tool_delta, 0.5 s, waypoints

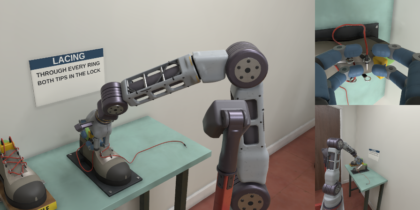R -222 565 940, -41 81 43, -52 -59 61, 13, tips 19 -15 131, 18 14 130, -18 14 131, -18 -14 131. Base. Camera 697, 1 41 91, 100 -2 0

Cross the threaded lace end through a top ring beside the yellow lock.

R499500499499504500501t500500499i500500500m500500500r500500500 B500500500
